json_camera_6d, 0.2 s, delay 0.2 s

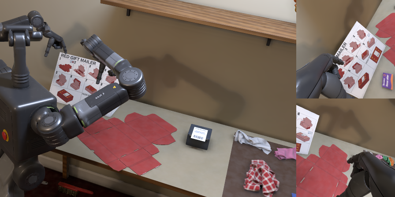R -190 -92 1663, -12 87 48, 74 -25 63, 72, tips 15 -12 123, 15 105 124, 6 43 75, -10 40 66, -21 39 60. L -506 -249 1923, -11 89 45, -77 21 -61, 72, tips 15 12 123, 15 -105 124, 6 -44 74, -10 -40 66, -21 -39 60. Base. Camera 1114, 12 -87 -48
{"right": {"position": [-0.190, -0.092, 1.663], "rotation": [-0.667, -0.425, 0.612, 0.736, -0.246, 0.631], "gripper": 0.072, "thumb": [0.015, -0.012, 0.123], "index": [0.015, 0.105, 0.124], "middle": [0.006, 0.043, 0.075], "ring": [-0.010, 0.040, 0.066], "little": [-0.021, 0.039, 0.060]}, "left": {"position": [-0.506, -0.249, 1.923], "rotation": [0.632, 0.413, -0.656, -0.767, 0.211, -0.606], "gripper": 0.072, "thumb": [0.015, 0.012, 0.123], "index": [0.015, -0.105, 0.124], "middle": [0.006, -0.044, 0.074], "ring": [-0.010, -0.040, 0.066], "little": [-0.021, -0.039, 0.060]}, "base": [0.000, 0.000, 0.000]}

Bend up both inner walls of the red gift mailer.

{"right": {"position": [-0.190, -0.092, 1.663], "rotation": [-0.667, -0.425, 0.612, 0.736, -0.246, 0.631], "gripper": 0.072, "thumb": [0.015, -0.012, 0.123], "index": [0.016, 0.106, 0.124], "middle": [0.006, 0.044, 0.076], "ring": [-0.010, 0.040, 0.066], "little": [-0.021, 0.038, 0.060]}, "left": {"position": [-0.515, -0.181, 1.977], "rotation": [0.429, 0.389, -0.816, -0.897, 0.075, -0.436], "gripper": 0.072, "thumb": [0.015, 0.012, 0.123], "index": [0.015, -0.106, 0.124], "middle": [0.007, -0.043, 0.074], "ring": [-0.010, -0.040, 0.067], "little": [-0.021, -0.038, 0.060]}, "base": [0.000, 0.000, 0.000]}
